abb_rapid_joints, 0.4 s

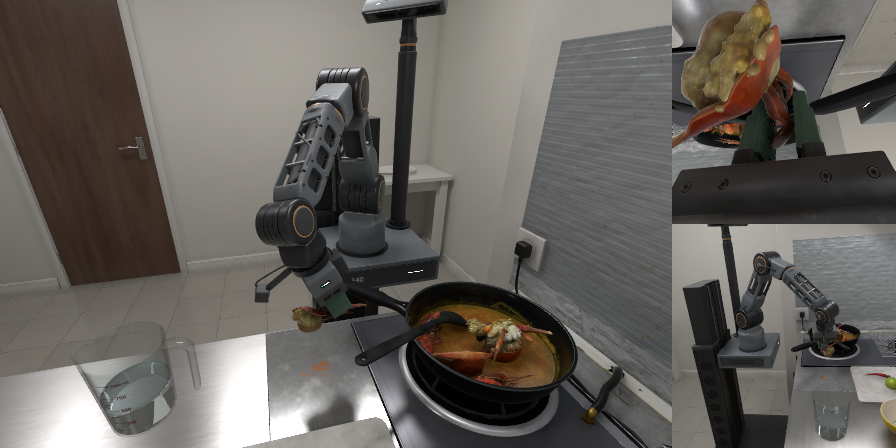R joints 32 25 103 20 71 40, 432 -161 140, -7 42 -90, -99 -15 1, 19. Torso joints 528. Camera 913 -265 503, -90 20 -39, 22 97 -2
MoveAbsJ [32.0,25.0,102.7,19.8,70.6,39.9], vmax, fine, tool0;
g_MoveTo 19.1;
Set_torso [527.6];

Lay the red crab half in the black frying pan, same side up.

MoveAbsJ [23.1,14.8,109.7,24.1,67.6,57.5], vmax, fine, tool0;
g_MoveTo 15.7;
